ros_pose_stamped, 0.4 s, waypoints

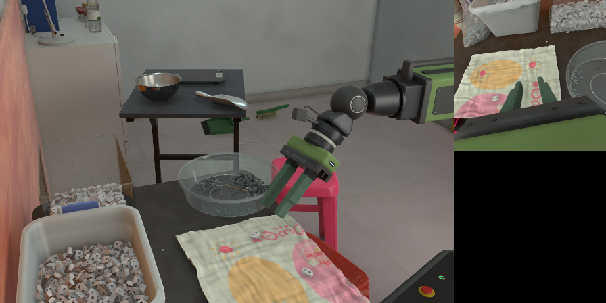R 292 675 82, 10 70 -71, 99 -15 -1, 36. Camera -264 1291 593, 68 -60 -43, -66 -75 0
pose: {position: {x: 0.2920, y: 0.6751, z: 0.0823}, orientation: {x: -0.703, y: -0.599, z: -0.289, w: 0.252}}
gripper: {position: 0.0357}

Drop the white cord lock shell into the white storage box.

pose: {position: {x: 0.1699, y: 0.7044, z: 0.0394}, orientation: {x: -0.705, y: -0.663, z: -0.183, w: 0.173}}
